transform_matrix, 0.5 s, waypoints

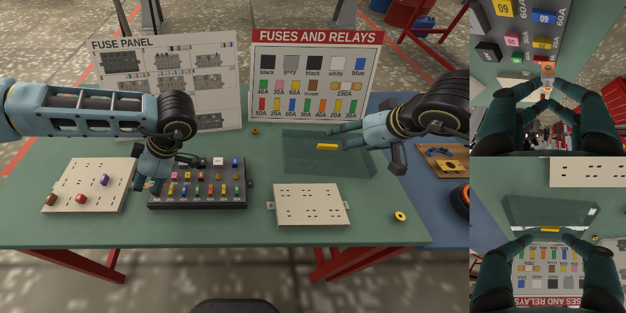R 474 -296 170, 50 1 -87, -2 100 0, 41, tips 18 -29 131, 19 29 131, -19 66 131, -19 -66 131. L 393 210 112, -6 50 -86, -99 -12 0, 12, tips 18 14 129, 19 -14 130, -19 -5 127, -19 5 127. Base. Head 0 52. Camera 129 -1 543, 62 0 -78, 0 -100 0
right matrix: -0.866 -0.016 0.500 0.474 -0.015 1.000 0.006 -0.296 -0.500 -0.002 -0.866 0.170; gripper: 0.041; thumb: 0.018 -0.029 0.131; index: 0.019 0.029 0.131; middle: -0.019 0.066 0.131; ring: -0.019 -0.066 0.131
left matrix: 0.102 -0.993 -0.059 0.393 -0.856 -0.118 0.504 0.210 -0.507 -0.001 -0.862 0.112; gripper: 0.012; thumb: 0.018 0.014 0.129; index: 0.019 -0.014 0.130; middle: -0.019 -0.005 0.127; ring: -0.019 0.005 0.127
base: 0.000 0.000 0.000
head: -0.001 0.899

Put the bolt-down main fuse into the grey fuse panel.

right matrix: -0.866 -0.017 0.500 0.474 -0.016 1.000 0.007 -0.296 -0.500 -0.001 -0.866 0.170; thumb: 0.018 -0.030 0.131; index: 0.019 0.028 0.131
left matrix: 0.037 -0.999 -0.011 0.442 -0.868 -0.038 0.496 0.075 -0.496 -0.009 -0.868 0.107; gripper: 0.000; thumb: 0.018 -0.010 0.116; index: 0.019 0.025 0.102; middle: -0.019 0.023 0.105; ring: -0.019 -0.023 0.106
